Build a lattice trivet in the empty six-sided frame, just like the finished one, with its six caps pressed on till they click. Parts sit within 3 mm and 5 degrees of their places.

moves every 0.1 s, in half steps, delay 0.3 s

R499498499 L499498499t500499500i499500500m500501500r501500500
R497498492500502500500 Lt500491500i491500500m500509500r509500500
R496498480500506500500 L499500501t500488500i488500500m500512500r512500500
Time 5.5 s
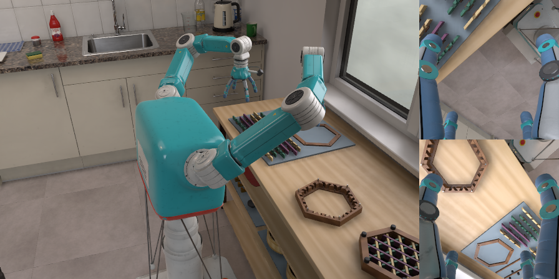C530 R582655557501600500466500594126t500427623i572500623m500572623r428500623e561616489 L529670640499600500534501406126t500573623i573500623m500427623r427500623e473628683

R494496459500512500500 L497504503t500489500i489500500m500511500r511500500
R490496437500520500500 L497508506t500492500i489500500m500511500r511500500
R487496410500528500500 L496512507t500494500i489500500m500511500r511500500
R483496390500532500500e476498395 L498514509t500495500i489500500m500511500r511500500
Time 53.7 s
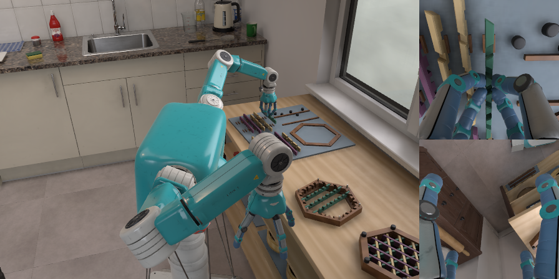C530 R527654411500600500590500543126t500427623i572500623m500572623r428500623e466634390 L571723698500600500546500589009t500511623i511500623m500488622r489500622e507644673

L531496379499526501500
L532498375500526500500
L532498375500526500500r515500491
L532498372499526501500
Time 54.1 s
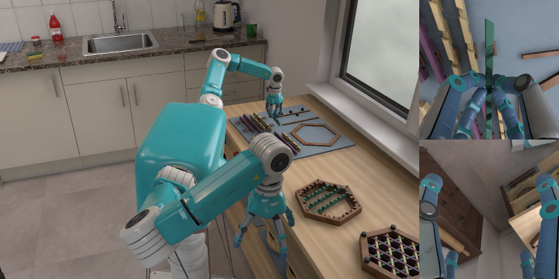C530 R527654411500600500590500543126t500427623i572500623m500572623r428500623e466634390 L577720672500600500562500579009t500511623i511500623m500488622r489500622e508643672

L532498372499526501500
L532498375499526499500e567510480
L532496375499528499500
L532496375499528499500
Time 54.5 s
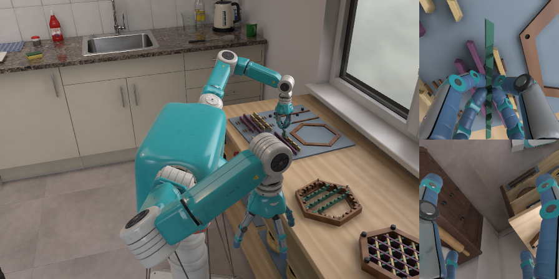C530 R527654411500600500590500543126t500427623i572500623m500572623r428500623e466634390 L585720645499600500576500565009t500511623i511500623m500488622r489500622e518646671

L532498375499526501500
L532498375500526500500
L532498375499526499500
L530498374499526499500
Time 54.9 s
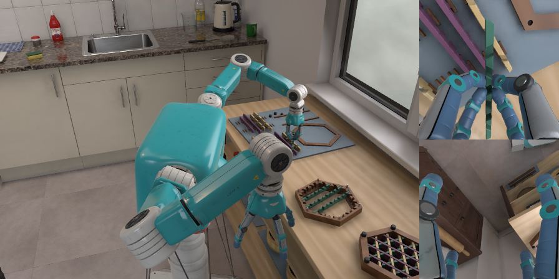C530 R527654411500600500590500543126t500427623i572500623m500572623r428500623e466634390 L591720621499600500586501550009t500511623i511500623m500488622r489500622e535649663

L532496375500526500500i482499489m499515492r514499492e581508419
L532496375500526500500
L531496377499526499500
L531496377499526499500
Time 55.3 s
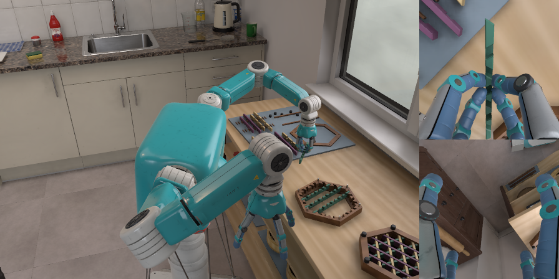C530 R527654411500600500590500543126t500427623i572500623m500572623r428500623e466635390 L598720593499600500595501532009t500511623i511500623m500488622r489500622e554652648

L532498375500526500500
L530498374499526499500
L530496374499528499500
L531496377499528499500
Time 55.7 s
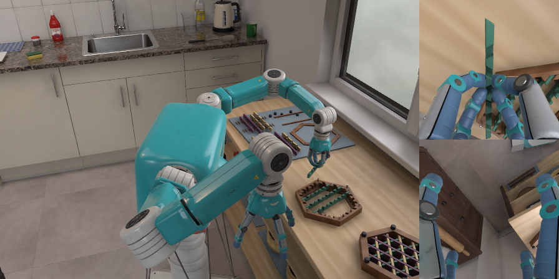C530 R527654411500600500590500543126t500427623i572500623m500572623r428500623e466635390 L605720566499600500599501513009t500511623i511500623m500488622r489500622e567655626

L529496381499524499500t500488493i482499489m499515492r514499492
L526498394500522497500i481499489m499515492r514499492
L521500417500518497500i481499489m499515492
L514512445499512499500i481499489m499515492r514499493
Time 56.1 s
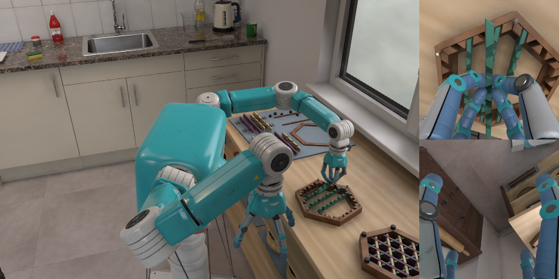C530 R527654411500600500590500543126t500427623i572500623m500572623r428500623e466635390 L612720539499600499600501493009t500511623i511500623m500488622r489500622e573659599

L508524467499506499500i481499489m499515492r514499493
L503530484i481499489m498515492r514499492
L501528496i481499489m498515492r514499492
L499516501i481499489m498515492r514499492
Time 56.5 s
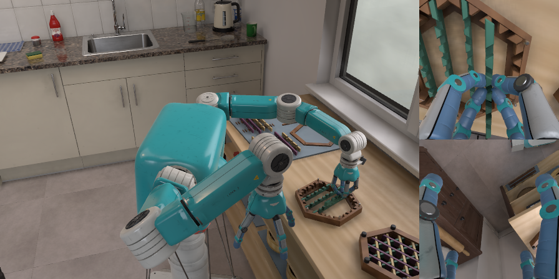C530 R527654411500600500590500543126t500427623i572500623m500572623r428500623e466635390 L616724525499600499599501483009t500511623i511500623m500488622r489500623e571663582

Li481499489m498515492r514499492
Li481499489m498515492r514499492
Li481499489m498515492r514499492
L500498500501502499500i481499488m498515491r514499492
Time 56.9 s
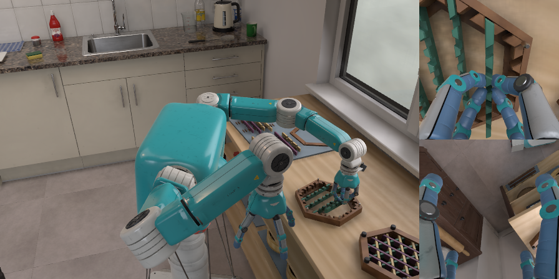C530 R527654411500600500590500543126t500427623i572500623m500572623r428500623e466635390 L616728525500600499599500483009t500511623i511500623m500488622r489500623e571665581

L500502500504500496500i481499488m498515491r514499492
L500504500507498493500i481499488m498515491r514499492
L500506500505498494500i481499488m498515492r514499492
L499506501i481499488m498515492r514499492
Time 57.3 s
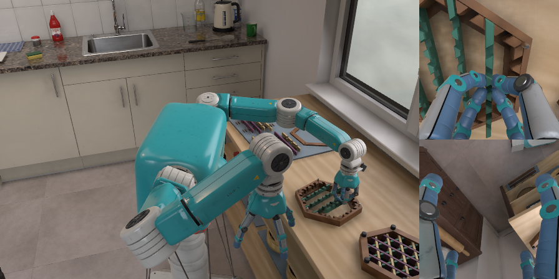C530 R527654411500600500590500543126t500427623i572500623m500572623r428500623e466635390 L616728525502600501599498483009t500511623i511500623m500488622r489500623e571665581

L499506501i481499488m498515492r514499492
L497504500i481499488m498515491r514499492
Li481499488m498515491r514499492
L494500497i481499488m498515491r513499492
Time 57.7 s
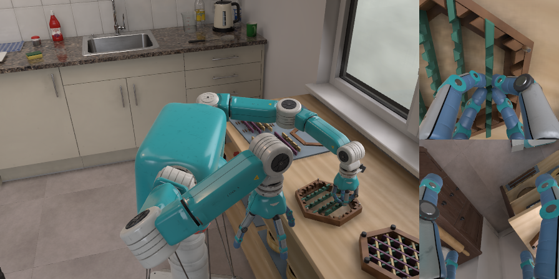C530 R527654411500600500590500543126t500427623i572500623m500572623r428500623e466635390 L617730525504600503599497483009t500511623i511500623m500488622r489500623e571666580

L496500499500500503500i481499488m497515492r513499492
L499504501499500504500i481499488m497515492r513499492
L501508501497500503500i481499488m497514492r514499493
L501510501497500503500i481499489m497515492r513499493
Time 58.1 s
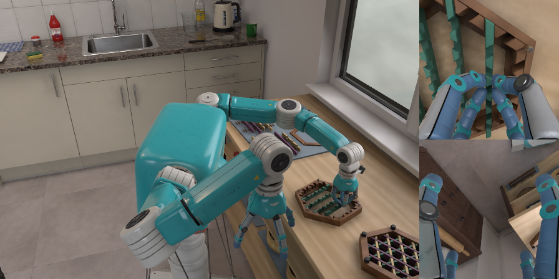C530 R527654411500600500590500543126t500427623i572500623m500572623r428500623e466635390 L616731524503600503599498483009t500511623i511500623m500488622r489500622e571666580

L499508501i481499489m497515492r513499493
L497508500t499487492i481499488m497515491r514499492
L499506501i481499488m497515492r514499493
L500504500t499487493i481499488m497515492r514499493
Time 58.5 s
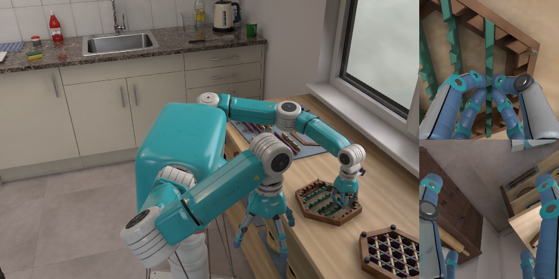C530 R527654411500600500590500543126t500427623i572500623m500572623r428500623e466635390 L616733525500600501599500483009t500511623i511500623m500488622r489500622e571668580

L500502500i481499488m497515491r514499492
Li481499488m497515491r514499492
Lt499488492i481499488m497515491r514499492
Lt499487492i481499488m497515492r514499492
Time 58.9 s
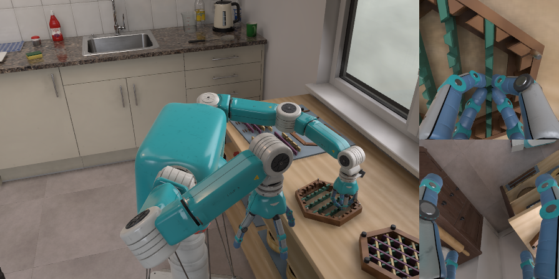C530 R527654411500600500590500543126t500427623i572500623m500572623r428500623e466635390 L616735525500600501599500483009t500511623i511500623m500488622r489500623e571669579

Lt499490494i485499491m498511494r510499494
Lt500497498i495500497m499504498r504500498
Lt500501500i501500500m500499500r499500500
Lt500502500i502500500m500498500r498500500
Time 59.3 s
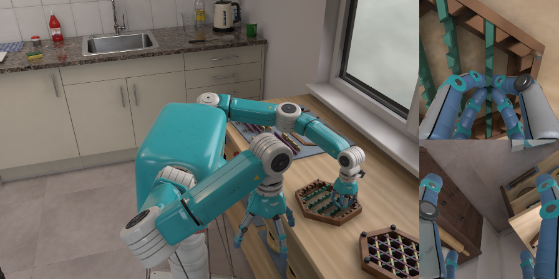C530 R527654411500600500590500543126t500427623i572500623m500572623r428500623e466635390 L616735525500600501599500483009t500511622i511500623m500488622r489500623e571669579

Lt500503500i503500500m500497500r497500500
Lt500504500i504500500m500496500r496500500
Lt500506500i506500500m500494500r494500500
hold
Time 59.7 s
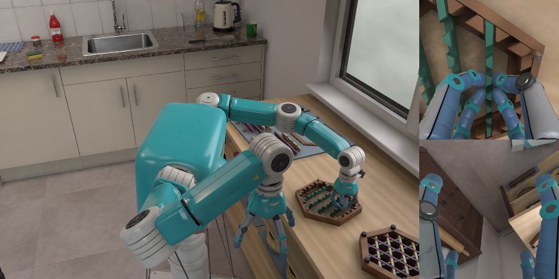C530 R527654411500600500590500543126t500427623i572500623m500572623r428500623e466635390 L616735525500600501599500483015t500514623i514500623m500486623r486500623e571669579

Li503500500m500497500
hold
hold
hold
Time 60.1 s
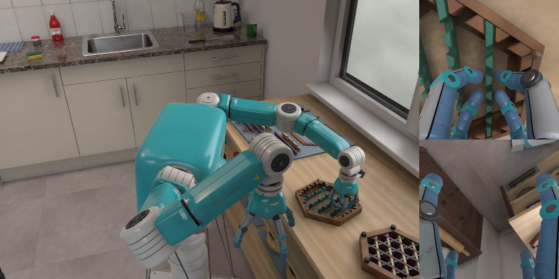C530 R527654411500600500590500543126t500427623i572500623m500572623r428500623e466635390 L616735525500600501599500483025t500520623i519500623m500480623r481500623e571669579

L497476500
L497456503
L494442516500496500500
L486442533500492500500
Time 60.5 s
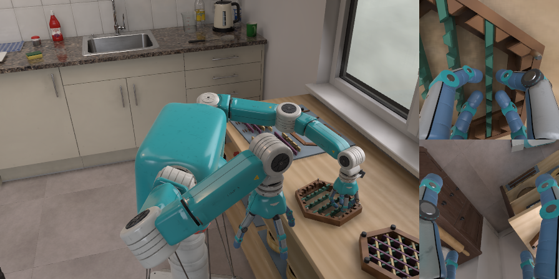C530 R527654411500600500590500543126t500427623i572500623m500572623r428500623e466635390 L616734525500600501599500483026t500520623i520500623m500480623r480500623e571668580

L477460558500488500500
L470482581500484500500
L463494604500478500500
L458498618499474501500
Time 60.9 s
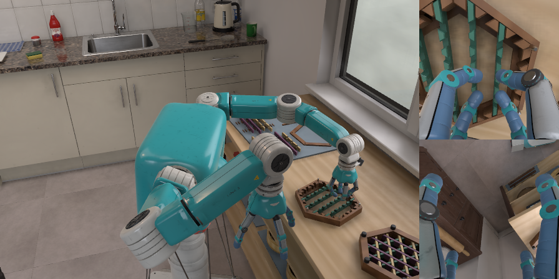C530 R527654410500600500590500543126t500427623i572500623m500572623r428500623e466635390 L613723534501600501600499490026t500520623i520500623m500480623r480500623e573661591

L454498623499474501500
L455498624500474500500e464478624
L455496621500474500500
L454498623500474503500
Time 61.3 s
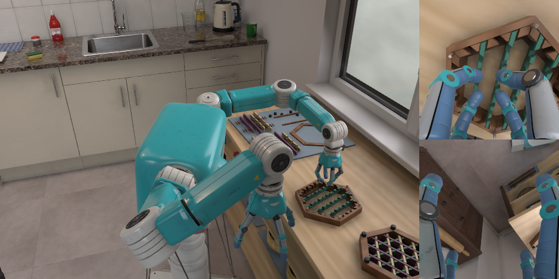C530 R527654411500600500590500543126t500427623i572500623m500572623r428500623e466635390 L605723556501600501600499507026t500520623i520500623m500480623r480500623e570657619

L455498624500474503500
L457498623500474500500
L455498621500474500500
L455498621500474503500
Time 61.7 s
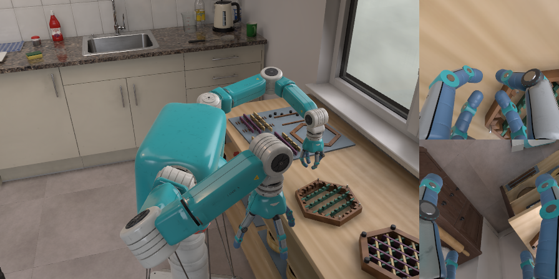C530 R527654411500600500590500543126t500427623i572500623m500572623r428500623e466634390 L594723586501600500596499529026t500520623i520500623m500480623r480500623e558653643

L457498623500474503500
L457498623500474500500
L455496624500474500500
L455496624500474500500
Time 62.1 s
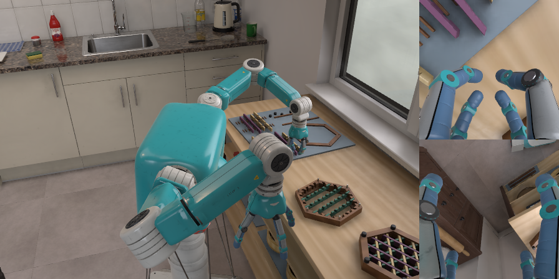C530 R527654411500600500590500543126t500427623i572500623m500572623r428500623e466634390 L585723613500600500588500547026t500520623i520500623m500480623r480500623e539650661

L457498623500472500500
L457498623501472501500
L457498623501474501500
L455498624500474500500
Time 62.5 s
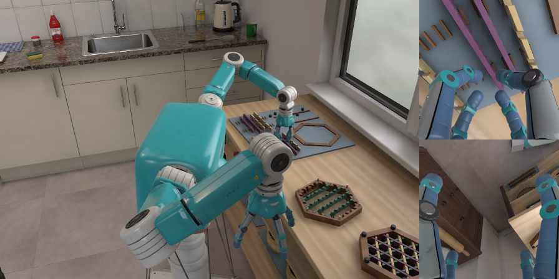C530 R527654411500600500590500543126t500427623i572500623m500572623r428500623e466634390 L575723640500600500577500564026t500520623i520500623m500480623r480500623e517646671

L455498624500474500500
L455498624500474500500e445490501
L457498620500474500500e456496501
L459498617500474500500e469496499
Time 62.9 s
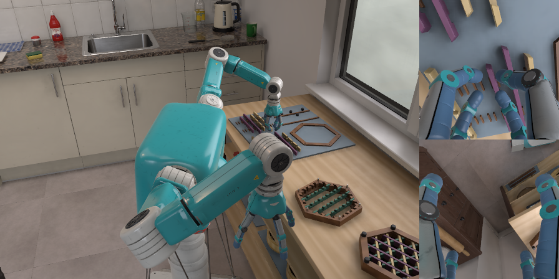C530 R527654411500600500590500543126t500427623i572500623m500572623r428500623e466634390 L566723667500600500562500578026t500520623i520500623m500480623r480500623e501641672

L463498604501478501500e482498500
L470498584501482501500
L479504556501488499500
L488512535501492499500
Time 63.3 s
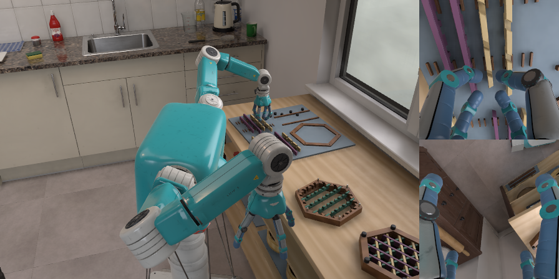C530 R527654411500600500590500543126t500427623i572500623m500572623r428500623e466634390 L557723690500600500548500588026t500520623i520500623m500480623r480500623e494640673

L495514514
L497514503
L500508500
L500502500
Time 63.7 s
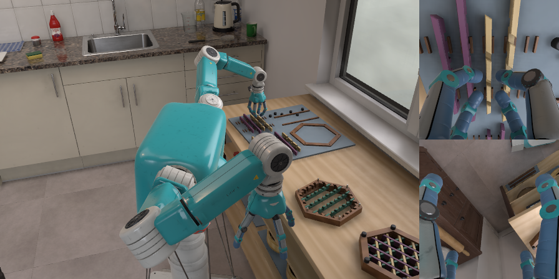C530 R527654411500600500590500543126t500427623i572500623m500572623r428500623e466634390 L555725697500600500543500590026t500520623i520500623m500480623r480500623e494640673

hold
hold
L500506500
L500516500
L500522500
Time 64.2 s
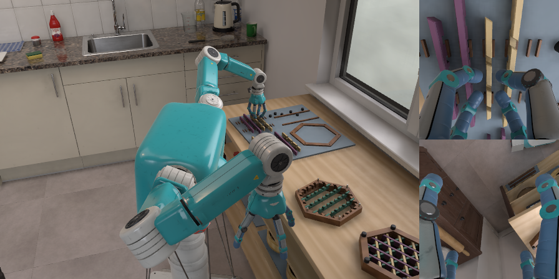C530 R527654411500600500590500543126t500427623i572500623m500572623r428500623e466634390 L555726697500600500543500590026t500520623i520500623m500480623r480500623e494640673

L499522499
L499520499
L500516500t500497500i496500500m500503500r504500500
L500510500t500496500i495500500m500504500
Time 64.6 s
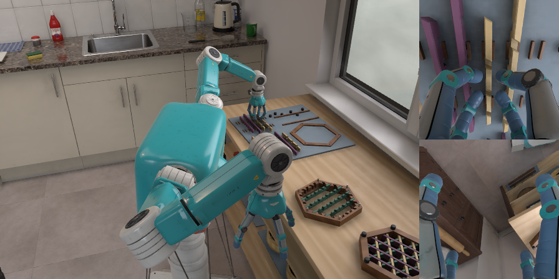C530 R527654411500600500590500543126t500427623i572500623m500572623r428500623e466634390 L555730697500600500543500590026t500520623i520500623m500480623r480500623e497641673

Lt500496500r505500500
Lt500496500i495500500m500504500r505500500
L499498501t500496500i495500500m500504500r505500500
Lt500496500i495500500m500504500r505500500
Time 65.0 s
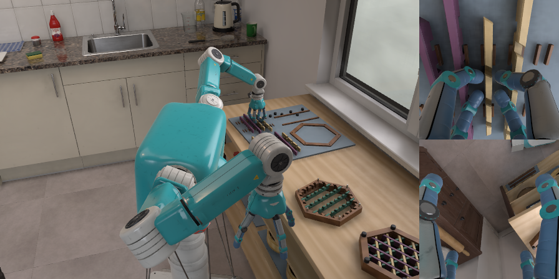C530 R527654411500600500590500543126t500427623i572500623m500572623r428500623e466634390 L555734696500600500543500590021t500517623i516500623m500483623r483500623e498642673

Lt500499500i499500500m500504500r503500500
L500498500t500498499i496500498m500503499r504500498
Lt500494497i488500494m500509495r511500494
Lt500489494i482500490m500515491r517500490
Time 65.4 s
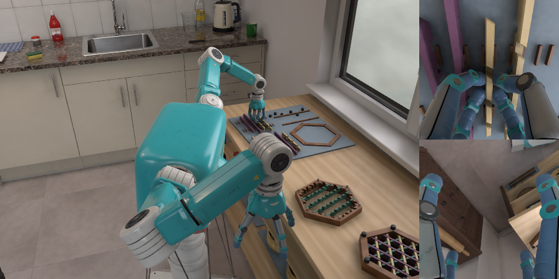C530 R527654411500600500590500543126t500427623i572500623m500572623r428500623e466634390 L555734697500600500543500590014t500514623i513500624m500486624r487500624e498642673

Lt500488493i481500489m500516490r518500489
L500488500t500489494m500515491
L499470499
L501452490500506500500
L506438473500516500500
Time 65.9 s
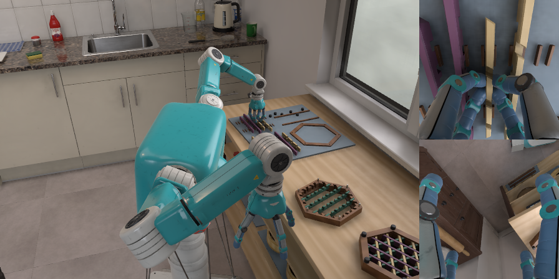C530 R527654411500600500590500543126t500427623i572500623m500572623r428500623e466634390 L555733697500600500543500590010t500512622i511500623m500488622r489500622e498642673

L510444450499530501500
L516462423499544501500
L520482400500558500500e497504500
L525494383500568500500e509506502
